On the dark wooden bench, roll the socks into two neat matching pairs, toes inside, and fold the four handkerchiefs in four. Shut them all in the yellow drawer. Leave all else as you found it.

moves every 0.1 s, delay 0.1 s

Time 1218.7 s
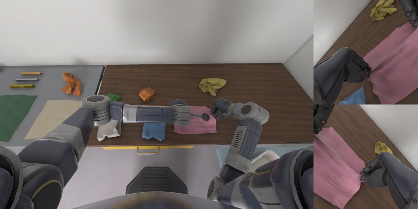C558 R578654333500600502479498598000t515540625i522552626m504548626r488547622l472549609e557633243 L531655332499600501481501402000t513458624i522449626m501449626r487453622l473451609e447600307 E500557

R501499499500501499500
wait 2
R501500499
L498499499
R500497500 L498497500
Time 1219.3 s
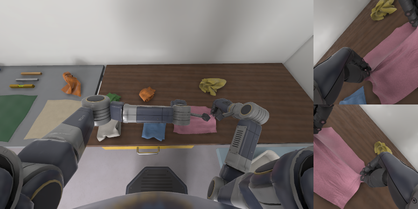C558 R578654333500600502479498598000t515540625i522552626m504548626r488547622l472549609e557633243 L531655332499600501481501402000t513458624i522449626m501449626r487453622l473451609e447599307 E500557

R500495500501500500500 L498494501501500500500
R500493500 L499493501
R500492501501500500500 L499492502502500500500
R500492502502500499500 L498491502
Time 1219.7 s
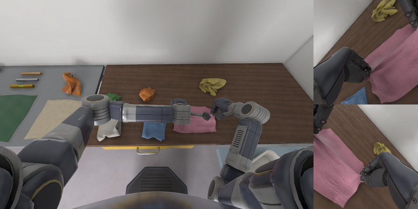C558 R577652334500600503479497598000t515540625i522552626m504548626r488547622l472549609e558633243 L531652333499600502481502402000t513458624i522449626m501449626r487453622l473451609e447599307 E500557

R500491502502500499500 L498490503502500500500
R499490503502500500500 L499489504502500500500
R499489504502500500500 L499488504502500500500
R500488505502500500500 L499487504502500500500
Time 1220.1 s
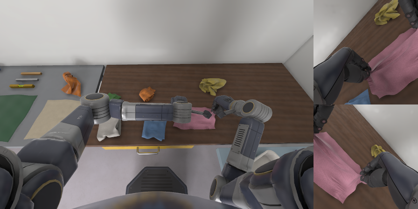C558 R577648335500600506479494598000t515540625i522552626m504548626r488547622l472549609e560632244 L531648335499600505482505402000t513458624i522449626m501449626r487453622l473451609e447597308 E500557

R500487505503500500500 L499486506503500499500e499492505
R499486506503500500500 L499486508503500499500
R499486508503500499500 L499486508503500500500
R499487509503500499500 L499486509503500500500
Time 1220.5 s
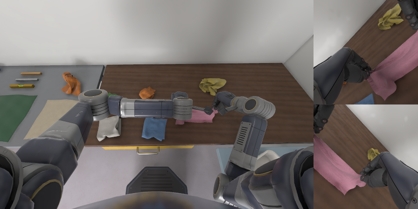C558 R577642338500600509479491597000t515540625i522552626m504548626r488547622l472549609e564632246 L531642338500600509482509402000t513458624i522449626m501449626r487453622l473451609e447594310 E500557

R500488509503500500500 L499487509503501500500
R500488510503500500500 L498488511503501500500
R499489511503500500500 L499488511504500500500
R499490511503500500500 L499489512
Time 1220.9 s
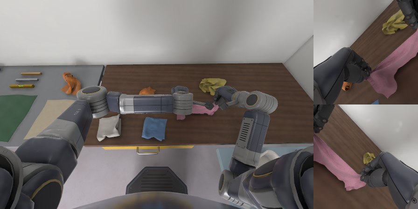C558 R577637343500599513479487597000t515540625i522552626m504548626r488547622l472549609e569631250 L531637343500599514481513403000t513458624i522449626m501449626r487453622l473451609e447592311 E500557

R500490511503500500500 L499491511503500500500
R499491511503500500500e512495506 L498492511503500500500
R499492511503500500500e512496505 L498492510503500500500
R500493509503500500500 L499493509
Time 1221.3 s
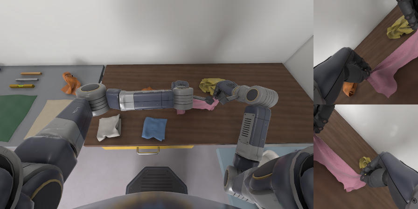C558 R577633349500598518479483596000t515540625i522551626m504548626r488547622l472549609e574629252 L531633348500598518481517403000t513458624i522449626m501449626r487453622l473451609e447589312 E500557

R499494508 L499495508502500500500
R500495508502500500500 L499495508502500500500e499493503
R499496507502500500500 L499495507502500500500
R499496506 L498496506
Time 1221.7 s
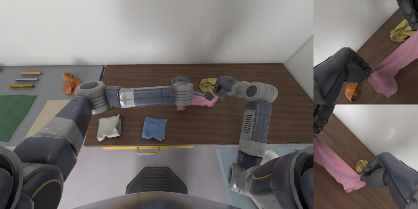C558 R577631353499598520479480596000t515540625i522551626m504548626r488547622l472549609e576628255 L531631353500598521481520404000t513458624i522449626m501449626r487453622l473451609e447587313 E500557

R500496505501500499500 L498497504501500500500
L498498502
R499499500501500500500 L499499500
hold
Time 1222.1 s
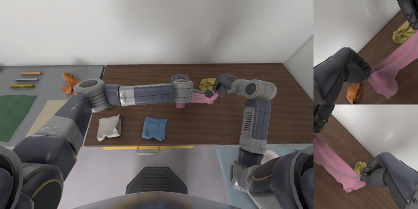C558 R577630355500598521479479595000t515540625i522551626m504548626r488547622l472549609e577628256 L531630355500598522482521404000t513458624i522449626m501449626r487453622l473451609e447587313 E500557

hold
hold
hold
hold
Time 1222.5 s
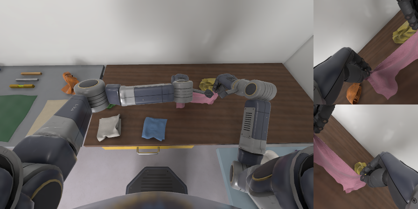C558 R577630355500598522479479595000t515540625i522551626m504548626r488547622l472549609e577628256 L531630355500598522482521404000t513458624i522449626m501449626r487453622l473451609e447587313 E500557

hold
hold
R499501498 L499502499501500500500
R499504498501500500500 L499504499
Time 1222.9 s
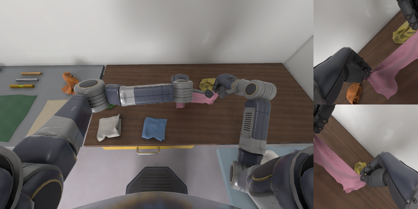C558 R577631355500598522479479595000t515540625i522551626m504548626r488547622l472549609e577628255 L531631355500598522482522404000t513458624i522449626m501449626r487453622l473451609e447587313 E500557

R499505499502500500500 L499505499502501500500
R499505499 L499505499
R499505498502500499500 L499505498502500499500
R499505498 L499505498
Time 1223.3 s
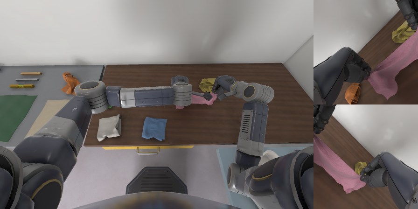C558 R577633355500597524479476595000t515540625i522551626m504548625r488547622l472549609e574629253 L531633355500597524481524405000t513458624i521449626m501449626r487453622l473451609e446589312 E500557

R499505498501500500500 L499506498501500500500
R499506497501500500500 L499506497501500500500
R500506495502500500500 L499506495502500500500
R500505494 L499506494
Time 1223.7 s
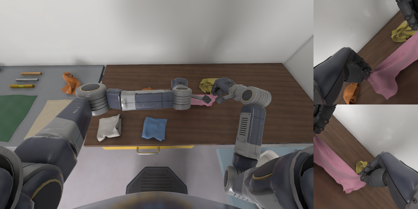C558 R577636354500597526479475594000t515540625i522551626m504547625r488547622l472549609e571630251 L531636354500597526481526405000t513458624i521450626m501449626r487453622l473451609e446591312 E500557

R499506492501500500500 L499506492501500500500
R499507491501500500500 L499507491502500500500
R500507490502500500500 L499508489
R500507489 L499507489502500500500
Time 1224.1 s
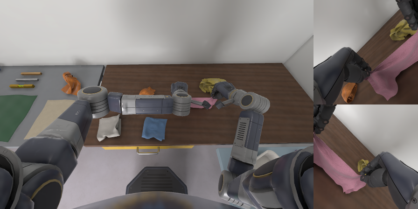C558 R577639351500596528479473594000t515540625i522551626m504547625r488547622l472549609e565632247 L531639350500596528481528406000t513458624i521450626m501449626r487453622l473451609e447593310 E500557

R499507488502500500500 L499507489e500502499
R499508488 L499508488501500500500
R499508488502500500500 L499507488502500500500
R500507487 L499508487
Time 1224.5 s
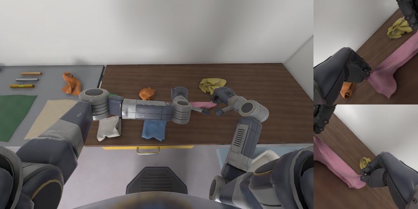C558 R577643346499595530479470593000t515540625i522551626m504547625r488547622l472549609e556633242 L531643346500595531481530406000t513458624i521450626m501449626r487453622l473451609e447595309 E500557

R500507487502500499500 L499507486502500500500
R500507486502500499500 L499507486502500500500
R499507485502500500500 L499507486502500500500
R499507485502500500500 L499508485502500500500
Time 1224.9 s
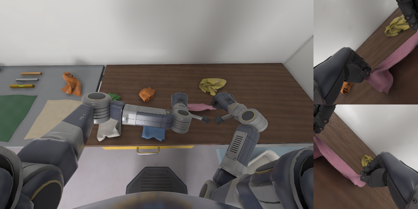C558 R577646340500594533479467592000t515540625i522551626m504547625r488547622l472549609e546632239 L531646340500594533481533407000t513458624i521450626m501449626r487453622l473451609e448598308 E500557

R500508485502500500500 L499508484502500500500e503504497
R500507485502500500500 L499507484502500500500
R500507484 L500507485502500500500
R500507484502500500500 L500507485502500500500
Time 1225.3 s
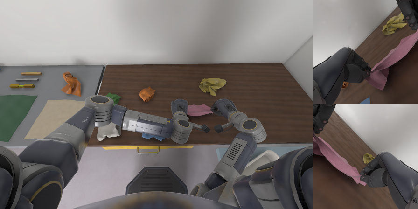C558 R577650334500593536479465591000t515540625i522551626m504547625r488547622l472549609e537631237 L531650334500593536481535408000t513458624i521450626m501449626r487453622l473451609e449601306 E500557

R500507485 L499507485502500500500
R500507486502500500500 L499507485502500501500
R500507486502500500500 L500507486502500500500
R500507486502500500500 L500507486502500500500
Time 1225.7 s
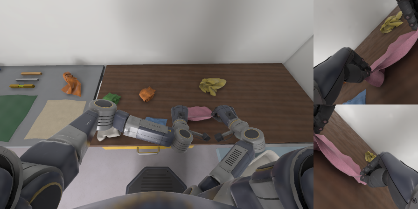C558 R577653328500592539479462590000t515540625i522551626m504547625r488547622l472549609e529629236 L531653328500592539481538409000t513458624i521450626m501449626r487453622l473451609e451604304 E500557

R500506487e486495502 L499506487502500500500e504503498
R499505487501500500500 L499505487502501500500
R499505488502500500500 L499505488502500500500
R500505488 L499505488502500500500
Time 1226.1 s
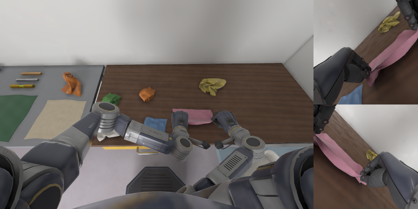C558 R577656323500591541479460589000t515540625i522551626m504547625r488547622l472549609e524626236 L531656323500591541481541411000t513458624i521450626m501449626r487453622l473451609e453606302 E500557

R500505489501500500500 L500505489
R500504490502500500500 L500505489501500500500
R500504490 L499504490
R500504491501500500500 L499503491501500500500
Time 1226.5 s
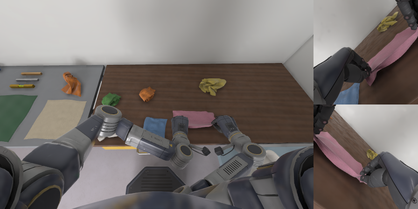C558 R577658319500590543479458588000t515540625i522551626m504547625r488547622l472549609e520625236 L531658318500590543481542411000t513458624i521450626m501449626r487453622l473451609e454608300 E500557

R500504492 L500504492
R500503492 L499504492
R500503493 L499503493
R500503494 L500502493
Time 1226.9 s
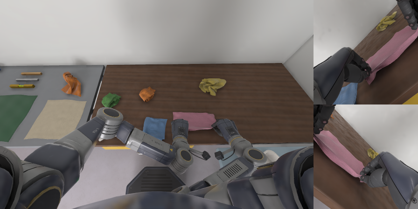C558 R577660316499590544479457588000t515540625i522551626m504547625r488547622l472549609e519624236 L531660315500590543481543412000t513458624i521450626m501449626r487453622l473451609e455609299 E500557

R500503494 L500503494e504500500
R500502494 L499503494
R500502494 L499502494
R500502494 L499501494
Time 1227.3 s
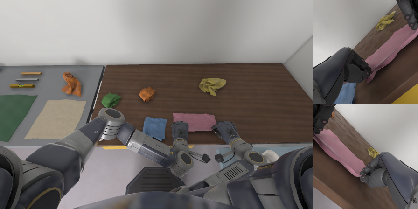C558 R577661313500590543479457588000t515540625i522551626m504547625r488547622l472549609e518624236 L531661313500590543481543412000t513458624i521450626m501449626r487453622l473451609e456610298 E500557

L499501497
hold
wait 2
Rt504537480i496478489m501492495r499503500l500503500 L500499499t507465481i497521490m503510494r500498500l499498500
Rt502515493i498495497m500506499r499508500l498511501 Lt504486493i499504497m502498498r500492500l497489501
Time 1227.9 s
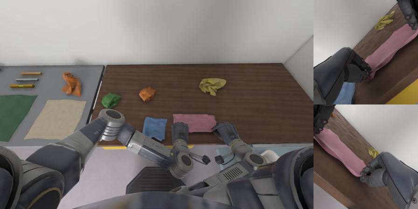C558 R577661313499590543479457588000t515540625i522551626m504547625r488547622l472549609e518624236 L531661312500590543481542411000t513458624i522450626m501449626r487453622l473451609e457610298 E500557

Rt500488500i499515500m500518501r499526502l499522501 Lt503513500i500482501m501483500r499474502l499477501
Rt500478500i499521499m501524500r499524500l500522500 L499499499501500500500t502523501i499481500m502479500r500479501l500479500
R499499499t500474501i499521499m502520500r501517499 Lt502527501i499478499m502482500r501488499l501487499
Rt500486500i500512500m501511500l502508499 Lt500514500i500488499r501493498l501492499
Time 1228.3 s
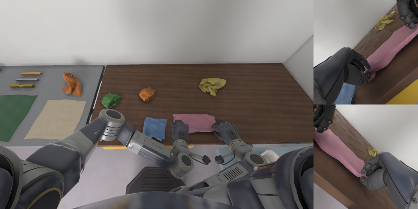C558 R577661313500590543479457588026t515527625i521568626m503568625r486571622l471571610e518624236 L531661312500590544481543412026t515473625i521433626m503431626r487431623l471429610e457610298 E500557

Rt500497500i500503500 Lt500504500i500495500
Lt500499500l501497500
Rl500501500
hold
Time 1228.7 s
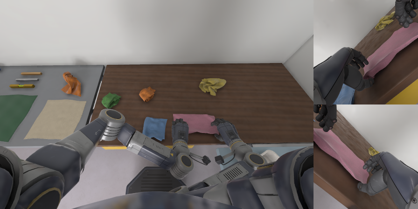C558 R577661313500590543479457588040t515519625i521574625m504575626r488575622l473577609e518624236 L531661312500590544481543412040t515481624i521425626m504426625r488425621l472423609e457610298 E500557

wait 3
L500499499
R500498499
L500498499
L500498499500500501500
R499499499
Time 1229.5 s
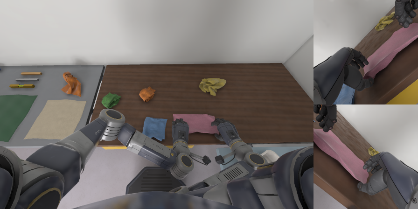C558 R577661313500590543479457588040t515519625i521574625m504575626r488575622l473577609e518624236 L532661312500590544481543412040t515481624i521425626m504426625r488425621l472423609e457610298 E500557

hold
R499499499 L499499499
hold
R500498499 L500499498
hold
L500499499
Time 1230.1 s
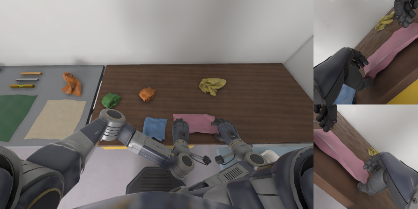C558 R577660313500590544479457588040t515519625i521574625m504575626r488575622l473577609e518624236 L532660312499590544481543412040t515481624i521425626m504426625r488425621l472423609e457610298 E500557

hold
hold
R500496499499499499500 L499496499
R500493499 L499493499499500500500
R500491499498500500500 L499492500498499500500
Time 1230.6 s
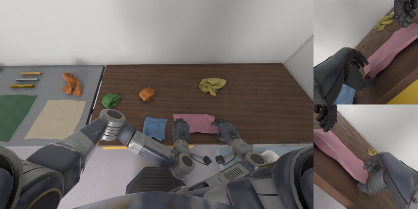C558 R577659312500590543478458588040t515519625i521574625m504575626r488575622l473577609e518624236 L532659312499590544480543412040t515481624i521425626m504426625r488425621l472423609e457609298 E500557

R500491499 L499492500497499500500
R501490500498500500500 L498491500497500500500
R501489500497500500500 L498490500498500499500
R500488500497500500500 L498489500498500499500
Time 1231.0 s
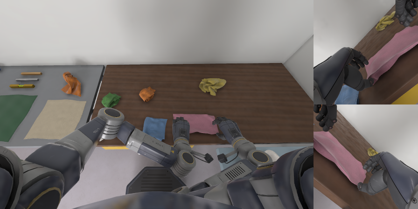C558 R578656312500592540479461590040t515519625i521574625m504575626r488575622l473577609e520625236 L531656312499592540481539410040t515481624i521425626m504426625r488425621l472423609e455609299 E500557

R500488500497500500500 L498488500497500500500e497494506
R500489500497499500500 L497487500496501500500
R501489501497498499500 L496487500497502500500
R500489501496495499500 L495486501498504500500
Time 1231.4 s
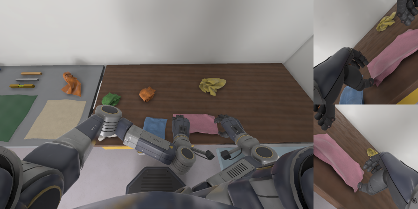C558 R578651313500594535478466591040t515519625i521574625m504575626r488575622l473577609e523626236 L530651312500594535480535408040t515481624i521425626m504426625r488425621l472423609e453606301 E500557

R499490501496491499500 L494485502499507499500
R499490502496489498500 L491485503500510499500
R499490503496488498500 L489484504500511499500
R498490503496487499500 L486484505499511499500e469482511
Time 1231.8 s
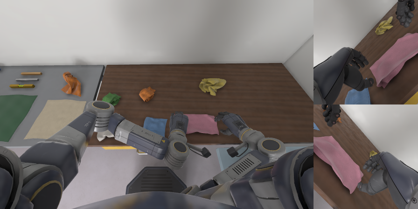C558 R578646314498596529465472589040t515519625i521574625m504575626r488575622l473577609e534630237 L527644313505594534470534411040t515481624i521425626m504426625r488425621l472423609e443602305 E500557

R498490504496487499500 L484484506499511499500e466479510
R498490505495488498500 L481483507500511499500e461477506
R497490505495488498500 L479484508500511499500e458475503
R496492505496488498500 L477485509499511499500e456471500
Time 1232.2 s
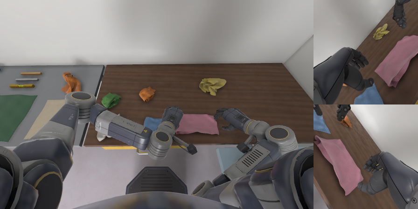C558 R577642316495598521448480583040t515519625i521574625m504575626r488575622l473577609e548632241 L520637317512594532456534417040t515481624i521425626m504426625r488425621l472423609e427592308 E500557

R496493506496488498500 L476485510499510499500
R496493506496489499500 L476486510500510499500
R496494506497489499500 L476487509500510499500
R496495506497490499500 L476488510499509499500
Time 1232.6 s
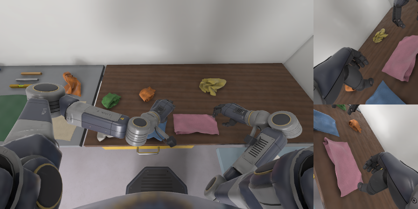C558 R576640318494599514433486573040t515519625i521574625m504575626r488575622l473577609e559633245 L510631321518594529443534425040t515481624i521425626m504426625r488425621l472423609e408579304 E500557

R496495506497491499500 L476489510499508499500e466465484
R495496506497492499500 L478490509500508499500e472465484
R496497505497492499500 L479491508500507499500e476468483
R497498504498493499500 L480492507500506500500e481474483
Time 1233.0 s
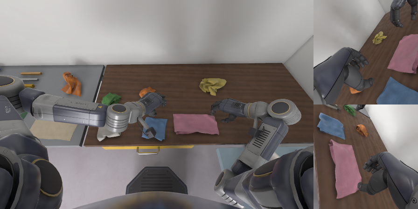C558 R574638321495600508424491564040t515519625i521574625m504575626r488575622l473577609e567631250 L501626325523594526435534432040t515481624i521425626m504426625r488425621l472423609e394564297 E500557

R497499504498494499500e514497505 L482494507499505500500e484477484
R496499504498495499500 L484494507500505499500e489477487
R497499503499495499500 L486494506500505499500e491480488
R497499503499495500500 L486495505500504500500
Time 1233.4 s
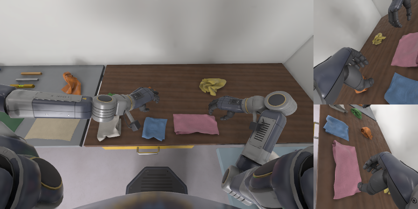C558 R573638323496600504418494557040t515519625i521574625m504575626r488575622l473577609e572630252 L493624329526594523430534438040t515481624i521425626m504426625r488425621l472423609e389555290 E500557

R498499503499496500500 L487495505500503500500
R498499501
L498499500500501500500
R500500499500500500500
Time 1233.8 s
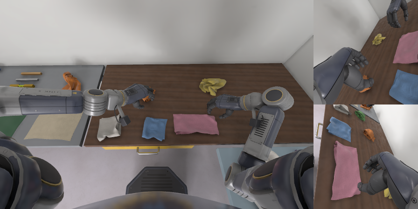C558 R572638324496600503415495553040t515519625i521574625m504575626r488575622l473577609e574629253 L489623330527594522428534440040t515481624i521425626m504426625r488425621l472423609e387550288 E500557

hold
hold
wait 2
L501500500
hold
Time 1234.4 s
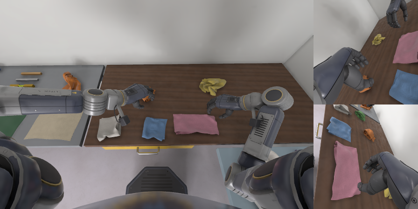C558 R572638324496600503415495553040t515519625i521574625m504575626r488575622l473577609e574629253 L489623331527594522427534441040t515481624i521425626m504426625r488425621l472423609e387551288 E500557

hold
hold
R501500498500502500500t500506500i500495500m500495500r500495500l500496500 L504502496500499500500t500495500i500506500m500505500r500505500l500504500
R502500497500503499500 L507504494500497500500
R502501497500504499500t500506500i500495500m500494500r500495500l500496500 L509506493500496500500t500495500i500506500m500505500r500505500l500504500
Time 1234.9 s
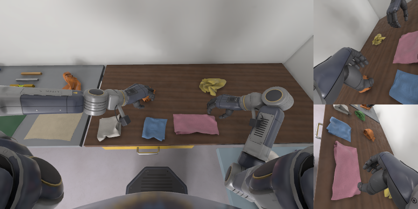C558 R572638324496600503416495554034t515522625i521572625m504572626r488572622l473575609e573630253 L490624330526594522428534440035t515478624i521429626m504428625r488428621l472425610e388554289 E500557

R502501498500505500500t500505499m500498500r500497500l500496500 L509506493500496500500t500496500i500504500m500505500r500505500l500505500
R502502497499505500500t501514496i500493498m500496498 L510506493500496500500t500496500
R502502497499505500500t499500500i500499500m500499500 L510506493500496500500t500497499i500503499m500501500l500503500
R502502497500506500500t499496501 L511507492499496500500t501487497i500508498m500503499
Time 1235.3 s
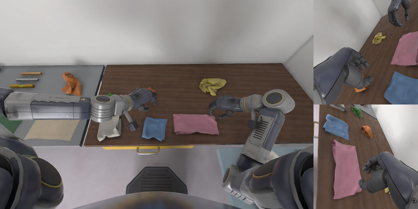C558 R573639323497600502420496560018t516533623i521565624m504567624r488568622l472570609e571630251 L494626328525594523432534435024t515473624i521434626m504434625r488434621l472431610e390562292 E500557

R502502496500506499500 L512508491499495501500t500497500i500502500m500501500
R502503496500506499500 L512509491500494501500t500492498i500504499m500503499e515522512
R503503496500507500500 L513509490500494500500t499506502i500496501m500499501
R503504496499508500500 L515510490500494500500
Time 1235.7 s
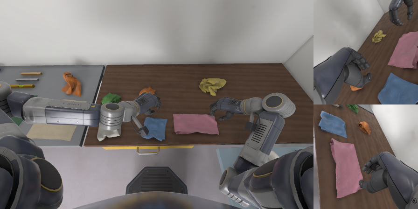C558 R574640322498600502426497567026t515527624i521567625m504567626r488568622l472570609e567631249 L499630324522594524437533429013t516465623i521439624m504436624r488434621l472431610e396573296 E500557

R503504496499509499500 L516511491500493501500i500496501
R503505495499509499500 L516512491499492501500
R503505495500510499500 L516512490499492500500t500501500
R502506495500511500500 L516512490500492500500
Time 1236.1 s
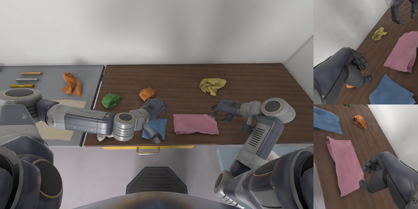C558 R575642320499600501436498577026t515527624i521567625m504567626r488568622l472570609e562632246 L506635320519595525445532423022t515472625i521435625m504435626r488434621l472431610e406586300 E500557

R502506495499511500500 L517513490500491501500e531527506
R502507495499511499500 L517514491499490501500e533526505
R502507496499511499500 L517514492499490500500
R500508496499511499500 L516514493500491500500
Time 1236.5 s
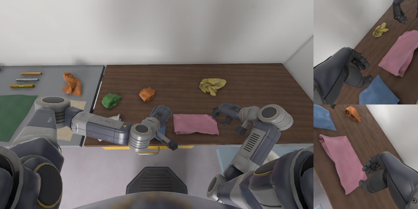C558 R577646318499600500450499587026t515527624i521567625m504567626r488568622l472570609e555633243 L514642317514595527457530415022t515472625i521435625m504435626r488434621l472431610e420599301 E500557

R500508495500511499500 L516514494500491501500
R499509495500509499500 L516513494500491501500
R500510495500508500500 L517513494500492500500
R500510495500507500500 L516513495500493499500e526513495
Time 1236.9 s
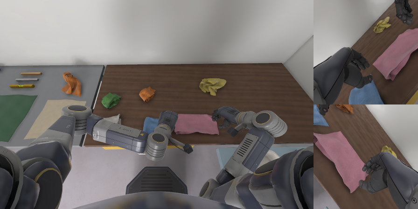C558 R577649317500600500464501593026t515527624i521567625m504567626r488568622l472570609e547632240 L521647314510596528468530410022t515472625i521435625m504434626r488434621l472431610e433608299 E500557

R500510495500507500500 L515513496500493500500
R499510496500507500500 L512512497500493500500
R499510497500507500500 L509512496500494500500
R499510498500505499500 L505510497501495500500
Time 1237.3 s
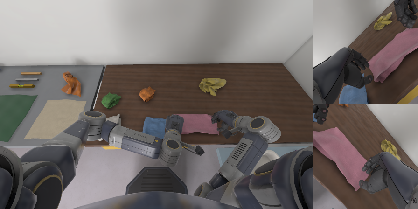C558 R577654315500600499474500597026t515527624i521567625m504567626r488568622l472570609e541631237 L527653313507596528478529407022t515472625i521435625m504434626r488434621l472431610e443612296 E500557

R499509499500503499500 L502508499501497500500
R500507499500502500500 L500508500
R499507499 L500508499
R499507499 L499506499
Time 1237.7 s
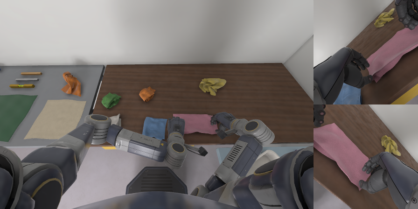C558 R577658315500600499479501598026t515527624i521567625m504567626r488568622l472570609e538631236 L528657313505595529482530406022t515472625i521435625m504434626r488434621l472431610e444614294 E500557

R500506499 L499505499
R500504499 L500505499
R499504499 L500504499
R499504499 L499504499
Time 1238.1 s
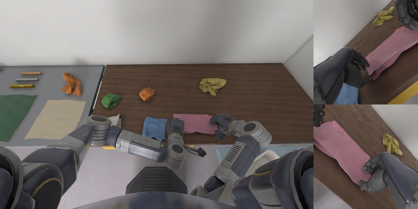C558 R577661315500600499479501598026t515527624i521567625m504567626r488568622l472570609e537631235 L528660313506595529482530406022t515472625i521435625m504434626r488434621l472431610e444614294 E500557

R500504499 L499504499
R500503499 L500503499
R499503499 L500502499
R499503499 L499502499e501498501
